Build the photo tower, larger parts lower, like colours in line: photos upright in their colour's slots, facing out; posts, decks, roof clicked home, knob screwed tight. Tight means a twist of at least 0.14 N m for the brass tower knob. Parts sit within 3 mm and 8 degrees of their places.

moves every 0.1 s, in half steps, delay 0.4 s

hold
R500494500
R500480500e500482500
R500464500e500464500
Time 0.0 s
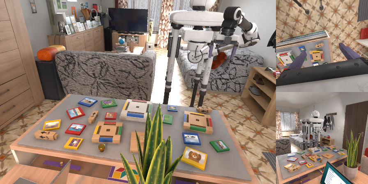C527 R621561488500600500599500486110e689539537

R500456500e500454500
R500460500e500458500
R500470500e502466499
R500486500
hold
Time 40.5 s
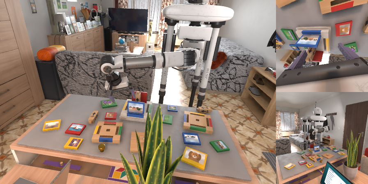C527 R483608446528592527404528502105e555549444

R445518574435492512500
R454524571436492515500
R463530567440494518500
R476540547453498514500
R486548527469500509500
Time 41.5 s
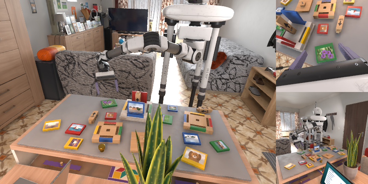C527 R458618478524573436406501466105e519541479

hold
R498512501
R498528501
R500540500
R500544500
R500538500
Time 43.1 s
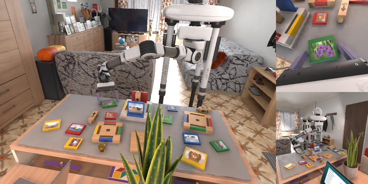C527 R458635478523572435406499466105e515551480

R500462500503500501490
R504440494515502504500
R514424487528504507500
R527412478534498515500
R541406475536490520500e599446412
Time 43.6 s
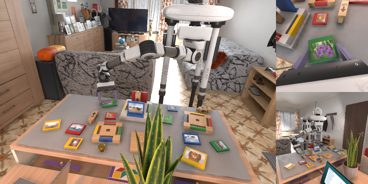C527 R458634478523572435406500466090e515550480

R552404475536482523500e615464406
R563410474536478523500e620488408
R572418474534476524500e626492421
R577424476534472524500
R583432479531470523500
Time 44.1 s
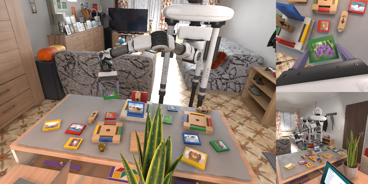C527 R463614475516587453406498465090e531536465

R588440480531468523500
R593452481529466524500
R595462480530462525500
R595476480529460528500e659538485
R593488481526460530500e664546498
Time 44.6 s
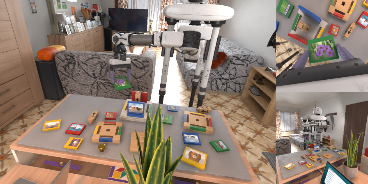C527 R481593468503599484418493444090e564531446

R588506480525460532500e666546517
R579522479524460535500
R566546477523462538500
R551566473522464540500
R526586472521468543500
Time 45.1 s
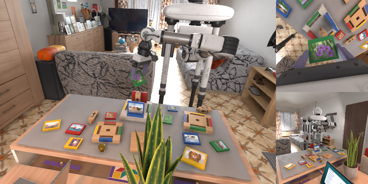C527 R505585463480598506443493418090e605537441

R505592473518474542500
R493584481514484533500
R490568489509490522500
R494550496
R498534501
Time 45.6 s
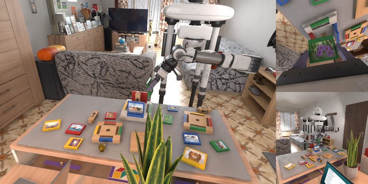C527 R520598456444582512475498403090e643561451

R500518500500500500500
hold
hold
hold
R503500501
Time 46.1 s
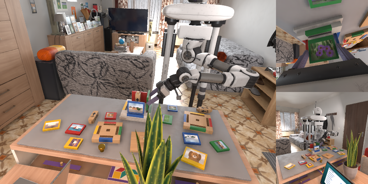C527 R519614454430570513484502401090e650580457

R503502501498500501500
R503506501
R501508502
R500510500
R500510500
R500512500
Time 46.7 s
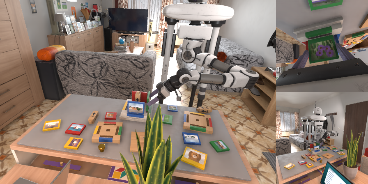C527 R519615453429570512484501401090e650581458

R500514500
R500514500
R500510500
hold
hold
